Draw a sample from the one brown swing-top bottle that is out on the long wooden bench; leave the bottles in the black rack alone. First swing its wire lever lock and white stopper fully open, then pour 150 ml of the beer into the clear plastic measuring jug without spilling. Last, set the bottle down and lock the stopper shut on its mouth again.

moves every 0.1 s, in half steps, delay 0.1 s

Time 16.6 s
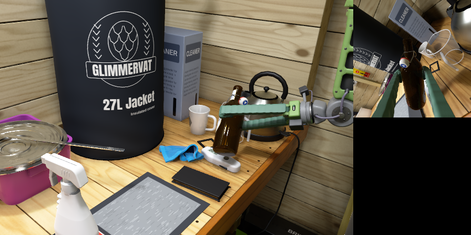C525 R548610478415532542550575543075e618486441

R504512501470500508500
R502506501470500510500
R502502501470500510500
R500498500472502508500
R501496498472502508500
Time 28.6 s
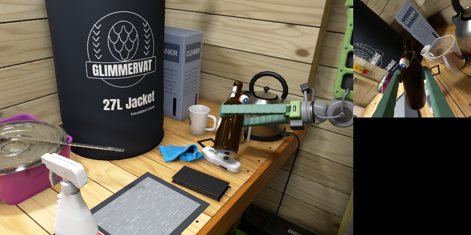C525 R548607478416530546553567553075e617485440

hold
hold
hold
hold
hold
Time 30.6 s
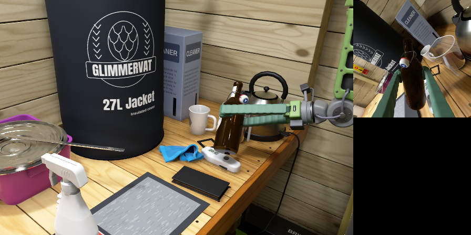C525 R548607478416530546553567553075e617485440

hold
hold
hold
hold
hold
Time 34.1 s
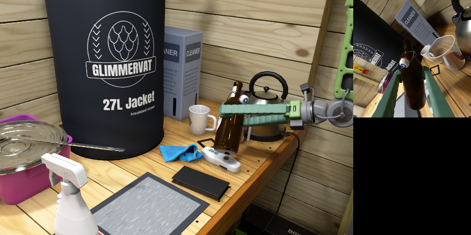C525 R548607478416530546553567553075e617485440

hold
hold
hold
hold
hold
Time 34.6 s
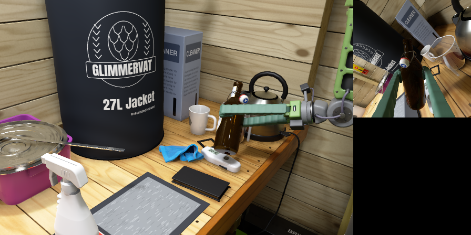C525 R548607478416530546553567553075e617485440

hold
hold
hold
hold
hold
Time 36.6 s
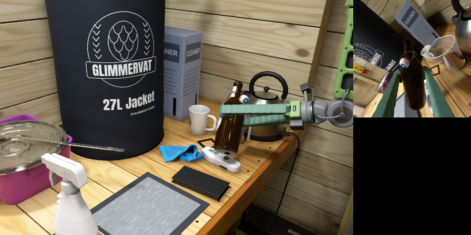C525 R548607478416530546553567553075e617485440

hold
hold
hold
hold
hold
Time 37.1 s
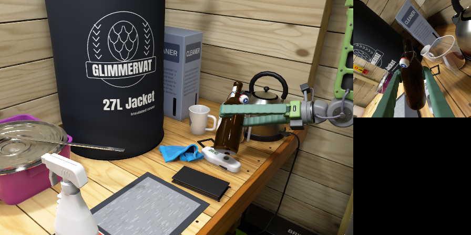C525 R548607478416530546553567553075e617485440

hold
hold
hold
hold
hold
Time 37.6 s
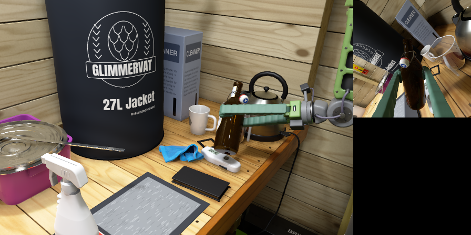C525 R548607478416530546553567553075e617485440

hold
hold
hold
hold
R497482497507498498500
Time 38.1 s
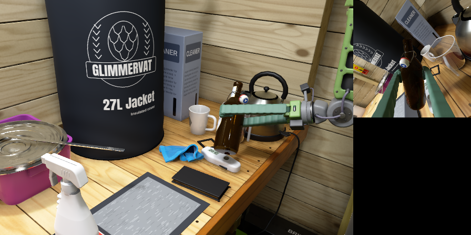C525 R548607478416530546553567553075e617485440

R494466494516494495500
R486458485521486494500
R477456478523478494500
R467458471525474495500
R459464462526474497500
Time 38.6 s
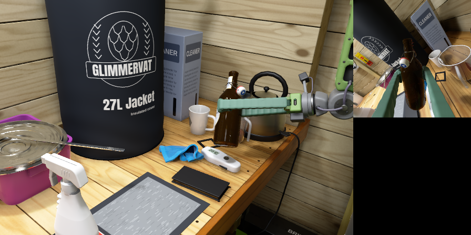C525 R544598475412527540548553570075e617480437

R453468456527474500500
R446472452527474500500
R441476446525472501500
R439482441525472501500
R435488440526474504500
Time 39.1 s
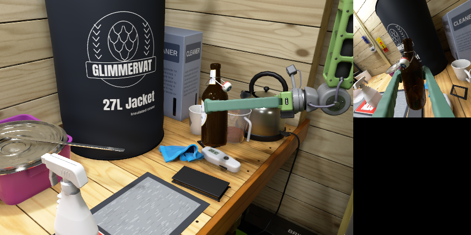C525 R531591463405521525531534589075e610478435

R433494440525474506500
R431500439525474506500
R433506440525474506500
R433510438525474508500
R433518438520472508500
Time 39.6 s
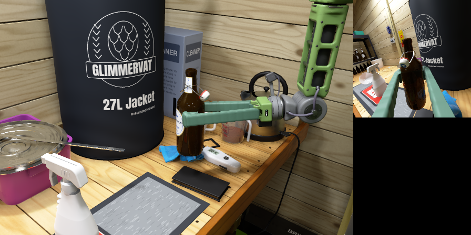C525 R510591445401511503504508600075e596484436

R433530438513470506500
R431542437504468501500
R437558441501466498500
R447570448501468498500
R466570467501476498500
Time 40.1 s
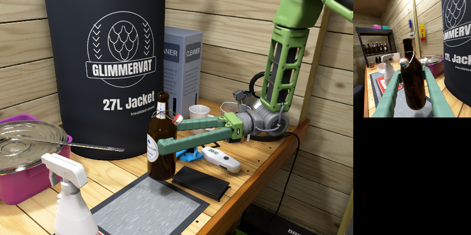C525 R492603428404508472472500596075e580499437

R482560482501484498500
R492542491
R496528499501500498500
R500518500
R502512501
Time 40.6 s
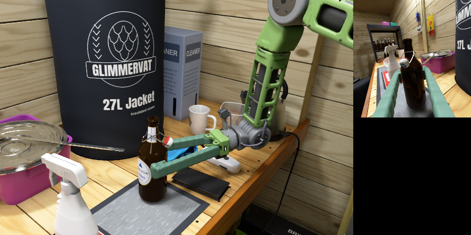C525 R487616424408508463462500593075e573514439

hold
R500500500
hold
hold
hold
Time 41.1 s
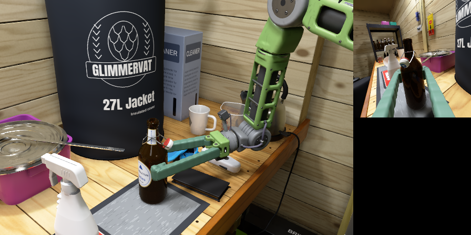C525 R488617424408508463463500593075e573515439

hold
hold
hold
hold
hold
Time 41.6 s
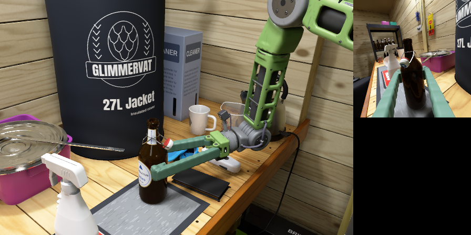C525 R488617424408509463463500593075e573515439

hold
hold
hold
hold
R500498500
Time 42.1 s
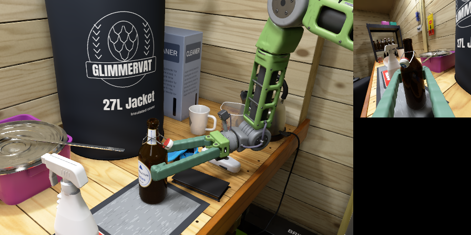C525 R488617424408509463463500593075e573515439

hold
hold
hold
hold
hold
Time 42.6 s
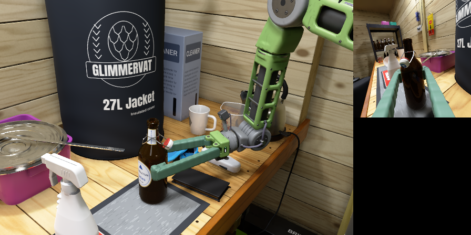C525 R488617424408509463463500593075e573515439

hold
hold
hold
R500500500500500500537
hold
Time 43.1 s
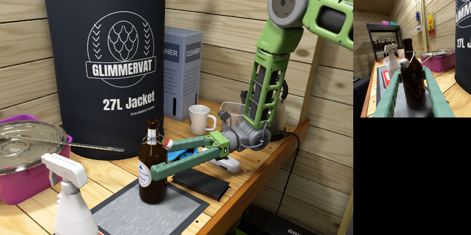C525 R488617424408509463463500593075e573515439

hold
hold
hold
hold
hold
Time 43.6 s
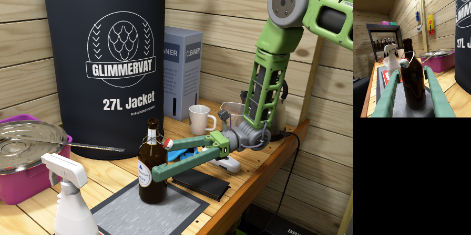C525 R488617424408508463463500593090e573515439

hold
hold
hold
R510496503504498501500
R524486510512492502500
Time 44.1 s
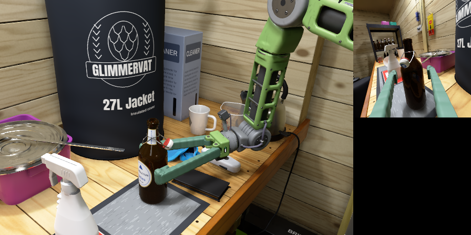C525 R488617424408509463462500593112e573515439

R543472515518486503500
R557458520524482503500
R561444521528480504500
R557434518530478505500
R552426516530476505500
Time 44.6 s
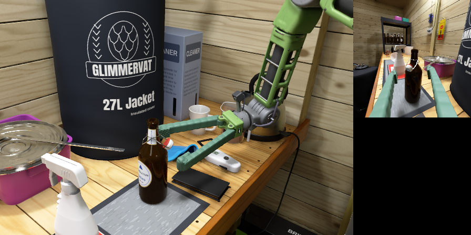C525 R501606429413514453450480585112e583504441

R548418515528476504500
R545412512528476504500
R539410508527476506500
R534408506527476506500
R530406505527478506500
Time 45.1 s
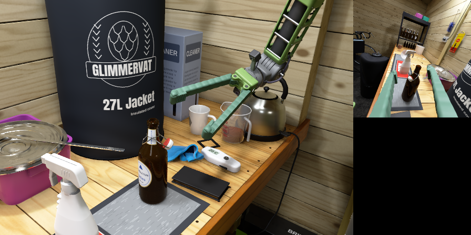C525 R513585432423525442437459566112e593482433

R526406504527478506500
R525410501528476504500
R521414500528476504500
R517416499527478506500
R514420496527478506500
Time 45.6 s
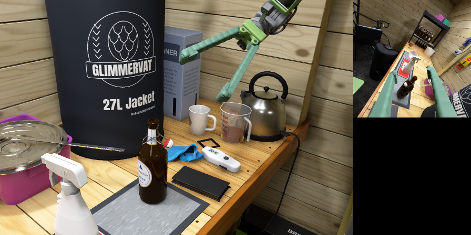C525 R520557433435541436428440534112e599463418

R511428497527478506500
R507434496527478506500
R506440494527478506500
R504446493527478506495
R502454494527478506500
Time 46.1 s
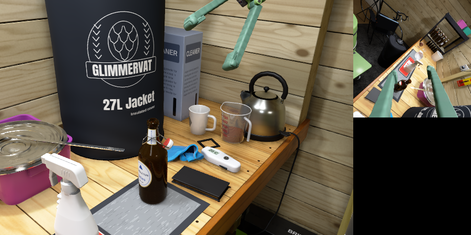C525 R523539431446555437428431501112e601451405

R500464494528478504491
R499472491528478504500
R497482491528480504494
R494490492527480506500
R492500493527478506496
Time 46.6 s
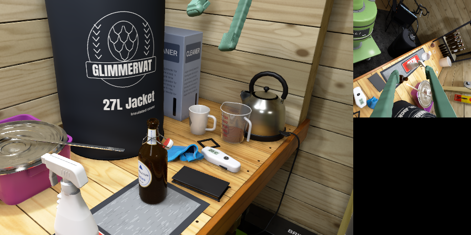C525 R523531429455568443433432471099e601445394

R490510493528478504500
R488518492528480504496
R488526490528480504500
R488534492530478505496
R485544493530478505500
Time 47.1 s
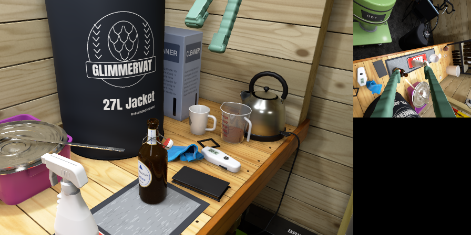C525 R520535427462581456447442439090e601442386

R483552493530480505496
R483558493530480505500
R483564495530480505495
R478568495530480505500
R478574497530480505496
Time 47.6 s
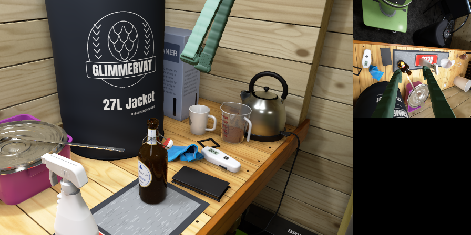C525 R515551425466590472464460416079e600440379

R476578497529480507500
R476582497529478507496
R475584499530480505500
R473582500528482504500
R475576501526482504500
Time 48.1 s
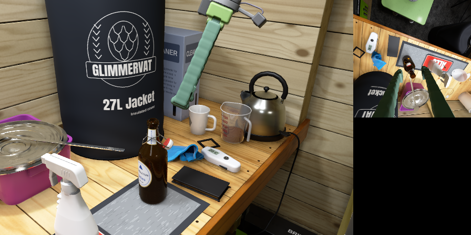C525 R508573424465593490484484403071e595441378

R479564502524484505500
R483548501518488503500
R490530499512492502500
hold
hold
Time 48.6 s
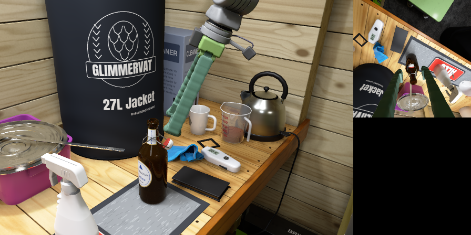C525 R503587425463593501496500400071e588443379

hold
hold
hold
R500500500
hold
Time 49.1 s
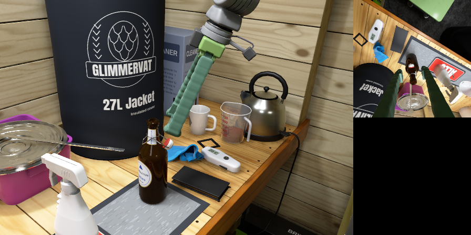C525 R503587425463593502496500400071e588443379

hold
hold
hold
hold
hold
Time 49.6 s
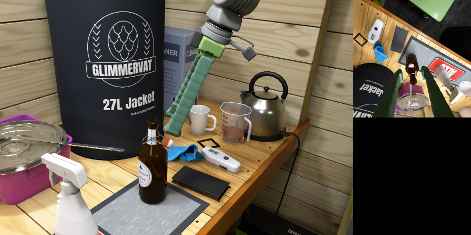C525 R503587425463593502496500400071e588443379

hold
hold
hold
hold
hold
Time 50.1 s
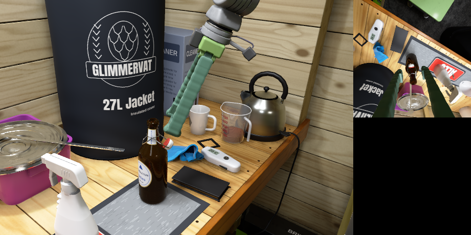C525 R503587425463593502496500400071e588443379

hold
hold
hold
hold
hold
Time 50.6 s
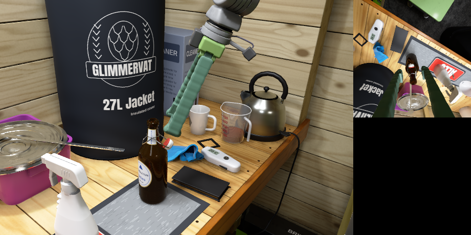C525 R503587425463593502496500400071e588443379

hold
hold
hold
hold
hold
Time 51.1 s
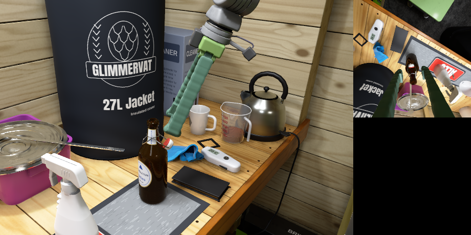C525 R503587425463593502496500400071e588443379

hold
hold
hold
hold
hold
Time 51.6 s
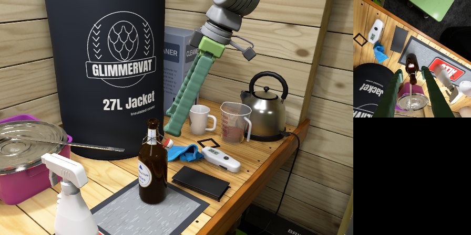C525 R503587425463593502496500400071e588443379

hold
hold
hold
hold
hold
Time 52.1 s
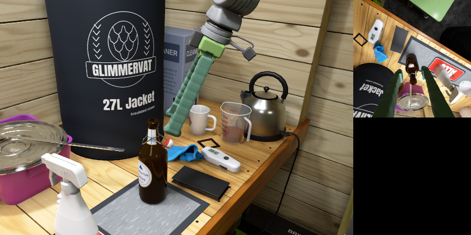C525 R503587425463593502496500400071e588443379

hold
hold
hold
hold
hold
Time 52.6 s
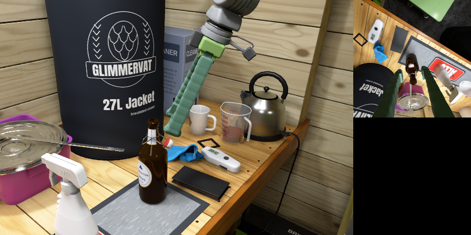C525 R503587425463593502496500400071e588443379

hold
hold
hold
hold
hold
